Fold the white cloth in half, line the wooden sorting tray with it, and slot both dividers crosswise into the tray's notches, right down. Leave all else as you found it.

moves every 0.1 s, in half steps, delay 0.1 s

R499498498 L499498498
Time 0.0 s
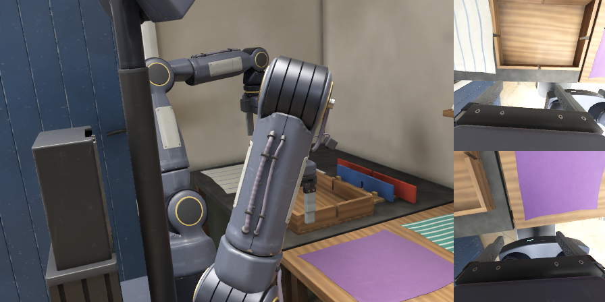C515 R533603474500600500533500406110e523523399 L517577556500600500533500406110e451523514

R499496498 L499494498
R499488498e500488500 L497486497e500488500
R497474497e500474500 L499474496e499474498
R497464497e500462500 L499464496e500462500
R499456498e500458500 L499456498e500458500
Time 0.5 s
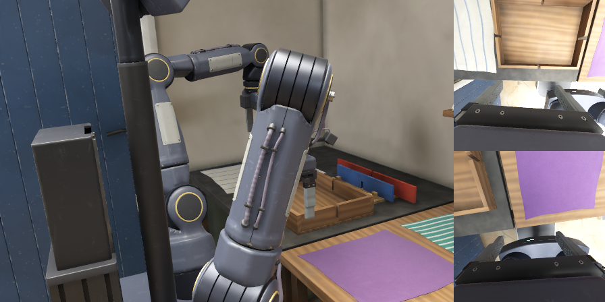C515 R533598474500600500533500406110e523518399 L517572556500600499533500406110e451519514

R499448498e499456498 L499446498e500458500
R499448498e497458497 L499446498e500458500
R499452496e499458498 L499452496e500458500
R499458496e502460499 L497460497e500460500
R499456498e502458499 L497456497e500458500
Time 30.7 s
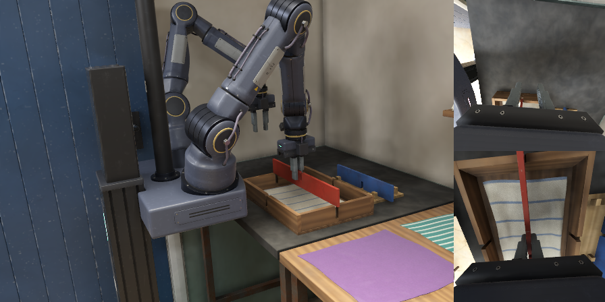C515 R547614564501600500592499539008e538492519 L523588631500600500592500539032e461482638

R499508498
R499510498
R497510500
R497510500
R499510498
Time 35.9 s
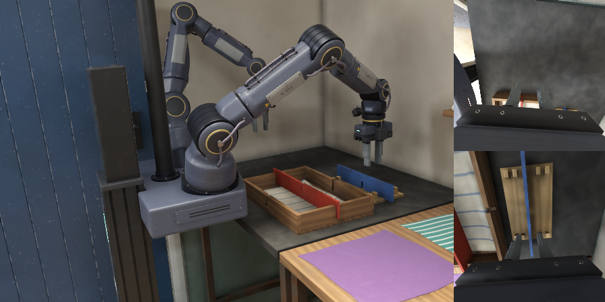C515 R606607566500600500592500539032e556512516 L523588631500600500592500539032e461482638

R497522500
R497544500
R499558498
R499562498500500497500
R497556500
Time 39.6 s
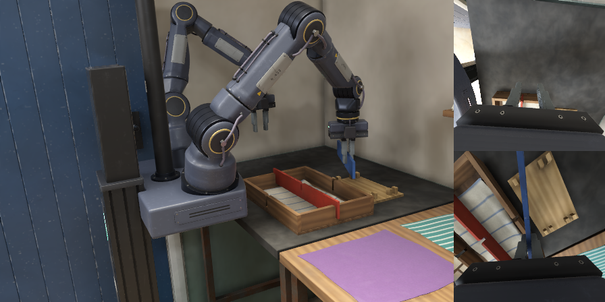C515 R583603562500600500599500486008e543495514 L523588631500600500592500539032e461482638

R444500487500536500500
R444498487500536500500
R444498490500536500500
R444500490500536500500
R444500490500536500500
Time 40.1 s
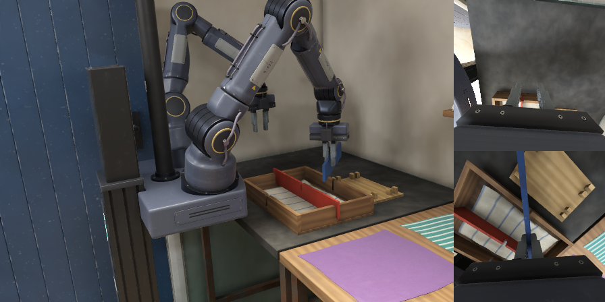C515 R568603559500600500588500453008e534489514 L523588631500600500592500539032e461482638

R446500489501536502500
R444498487501536502500
R443498489500538500500
R444500490500538500500
R446500489500536500500
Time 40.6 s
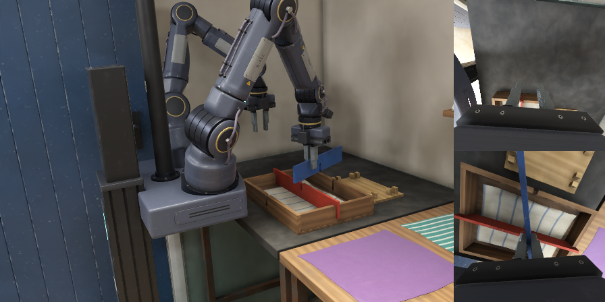C515 R553603556500600500567500425008e526484514 L523588631500600500592500539032e461482638

R446500489500534500500
R446502489500534500500
R455506491501530502500
R468512493501522502500
R483516496
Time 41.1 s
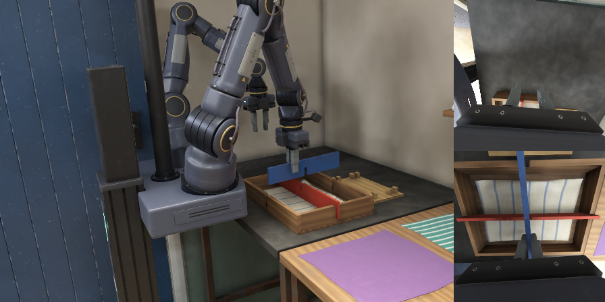C515 R541605554500600500541500409008e521481516 L523588631500600500592500539032e461482638

R493514498
R499506498500500500500
hold
hold
R497502500499500498500
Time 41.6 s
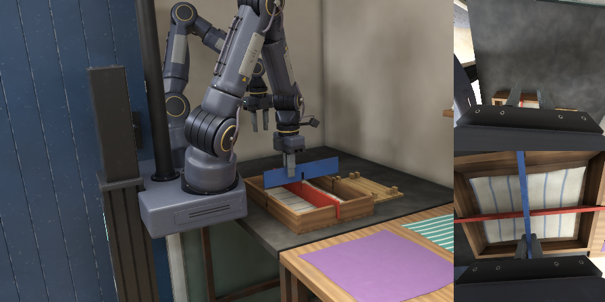C515 R539607554499600500539500408008e522481517 L523588631500600500592500539032e461482638

R497506500
R499508498e510506505
R500510497
R499510498
R497510500
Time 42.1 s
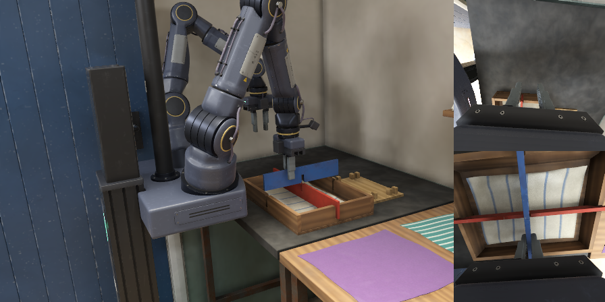C515 R539610554500600500539500408008e523483520 L523588631500600500592500539032e461482638

R499510498
R499510498
R499510498
R499510498
R499510498
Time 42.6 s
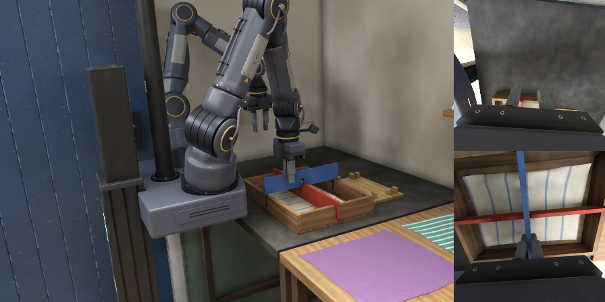C515 R539613554500600500539500408008e525484522 L523588631500600500592500539032e461482638

R499510498
R499510498
R499510498
R499510498
R499510498
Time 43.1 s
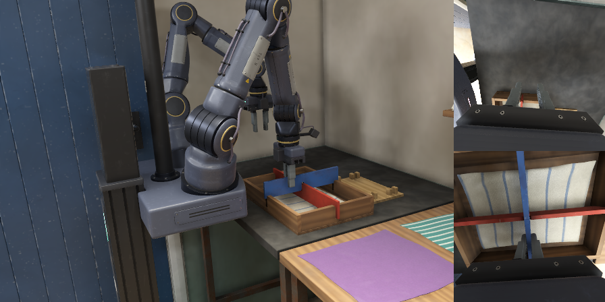C515 R539616554500600500539500408008e527485525 L523588631500600500592500539032e461482638

R499510498
R499510498
R499510498
R499510498
R499510498
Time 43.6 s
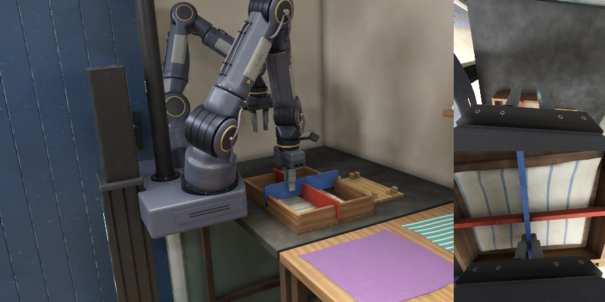C515 R539619554500600500539500408008e528487528 L523588631500600500592500539032e461482638

R499510498
R499510498
R499510498
R499510498
R499510498
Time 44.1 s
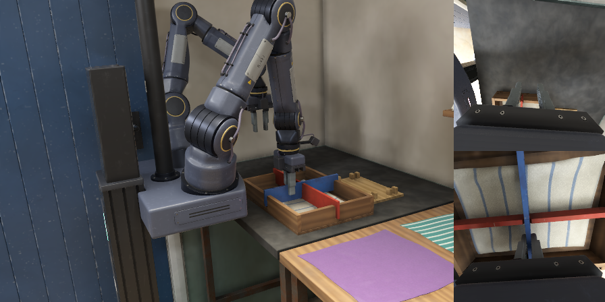C515 R539622554500600500539500408008e530489532 L523588631500600500592500539032e461482638

R499510498
R499498498
hold
hold
hold
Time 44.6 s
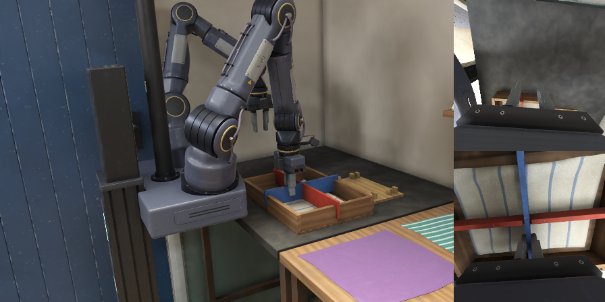C515 R539622554500600500539500408008e530489532 L523588631500600500592500539032e461482638

hold
hold
R499500498500500500525
hold
hold
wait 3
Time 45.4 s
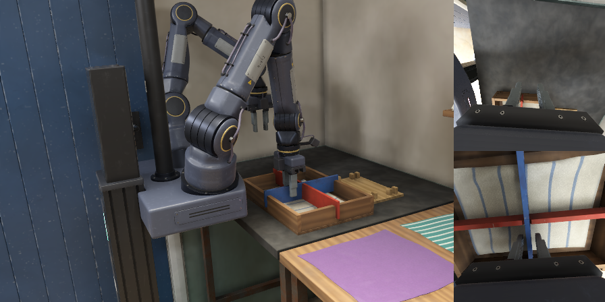C515 R539623554500600500539500408033e530489532 L523588631500600500592500539032e461482638

hold
R499492498
R499480498
R499462498
R497442500500500500510
R499426498
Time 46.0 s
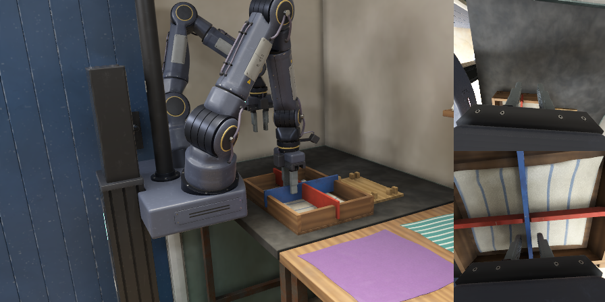C515 R539617554500600500539500408033e526485524 L523588631500600500592500539032e461482638

R499414498500500500526
R499408498
R497406500500500500531
R497408500
R499414498500500500508
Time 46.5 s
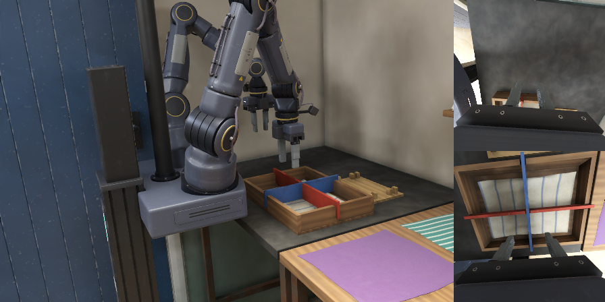C515 R539593554500600500539500408075e512477504 L523588631500600499592500539032e461482638

R500430500
R500456500
R499478498
hold
R497498500
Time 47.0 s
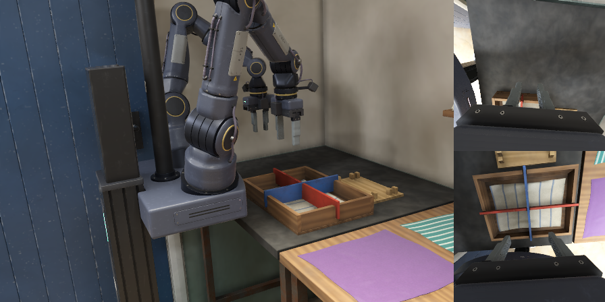C515 R539580554500600500539500408080e507477497 L523588631500600500592500539032e461482638

hold
hold
hold
hold
hold
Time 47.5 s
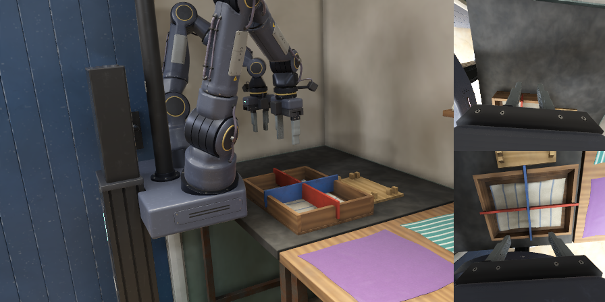C515 R539580554500600500539500408080e507477498 L523588631500600500592500539032e461482638

hold
hold
hold
hold
hold
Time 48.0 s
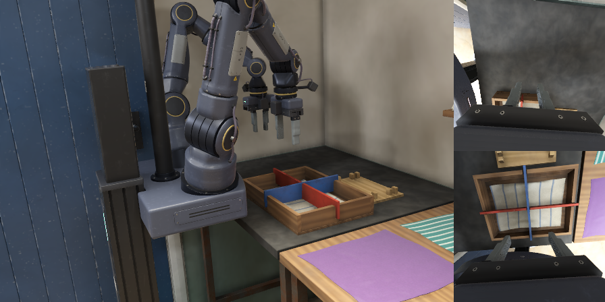C515 R539580554500600500539500408080e507477498 L523588631500600500592500539032e461482638

done
